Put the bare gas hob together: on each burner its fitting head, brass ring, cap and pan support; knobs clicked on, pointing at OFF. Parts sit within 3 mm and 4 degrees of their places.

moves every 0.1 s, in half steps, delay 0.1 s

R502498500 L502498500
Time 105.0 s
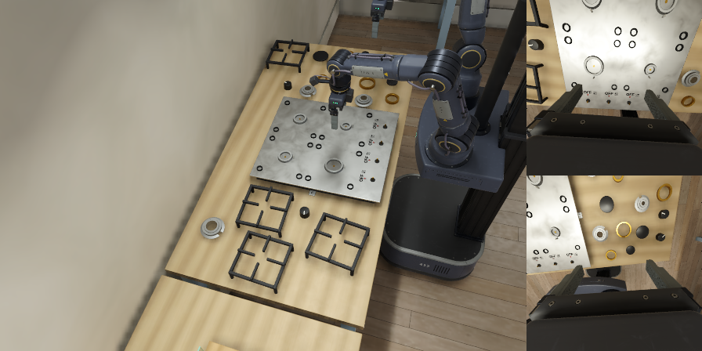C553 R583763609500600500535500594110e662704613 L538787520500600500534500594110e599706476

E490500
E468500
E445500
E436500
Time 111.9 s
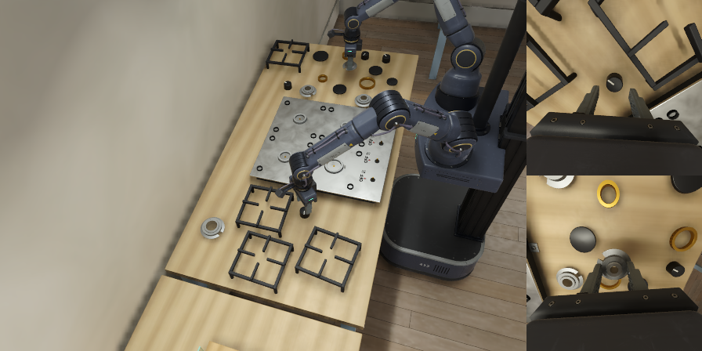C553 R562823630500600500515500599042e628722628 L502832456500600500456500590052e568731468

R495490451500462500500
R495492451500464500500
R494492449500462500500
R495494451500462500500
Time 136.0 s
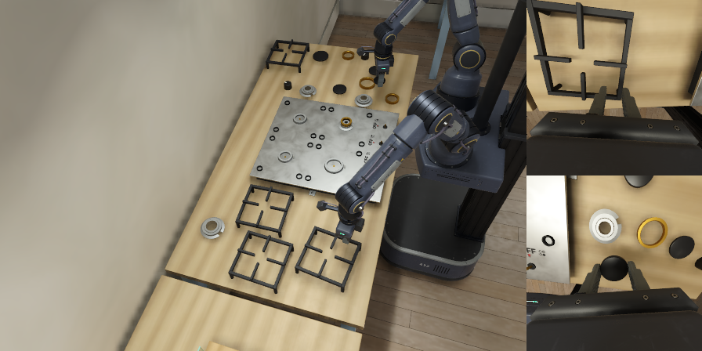C553 R589821598501600501507499600046e641710617 L536824418500600500544500590026e590719452

R432498418
R432498418
R432500418
R433502420
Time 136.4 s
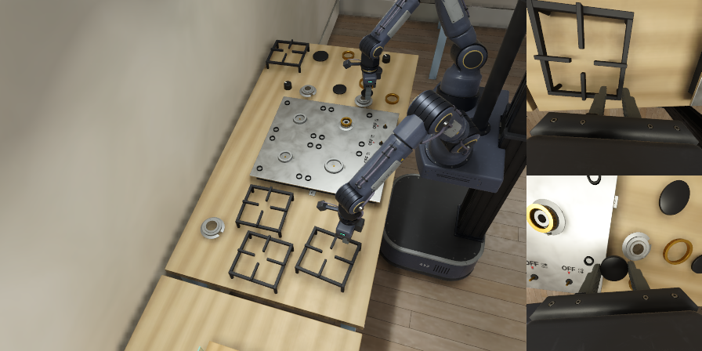C553 R572820578501600501507499600046e625714609 L536824418500600500544500590026e590719452

R435502421e434536458
R438504425
R444508433
R455512446
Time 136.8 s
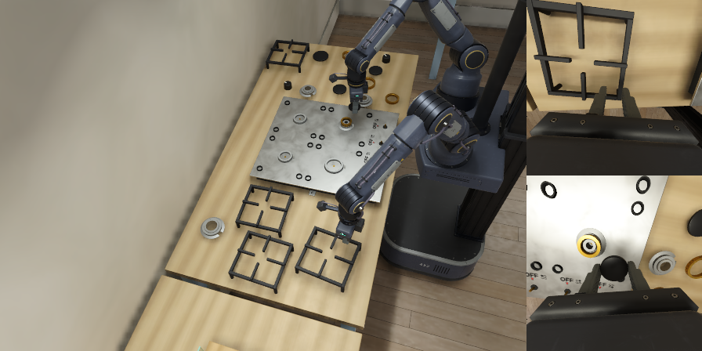C553 R557821561501600501507499600046e611721600 L536824418500600500544500590026e590719452

R467514463
R484510480
hold
R503498501
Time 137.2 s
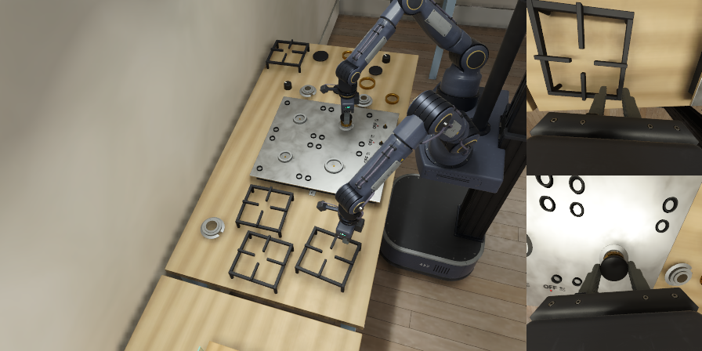C553 R549824552501600500507499600046e604727593 L536824418500600500544500590026e590719452

hold
hold
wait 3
R503496501
hold
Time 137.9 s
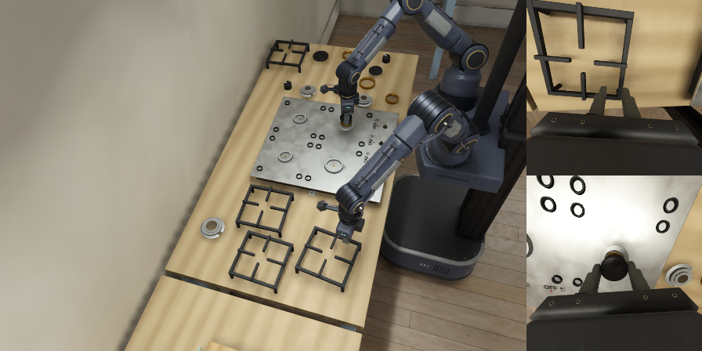C553 R549824552501600500507500600046e604727593 L536824418500600501544500590026e590719452

hold
hold
R505508502
R505516502
R505518502
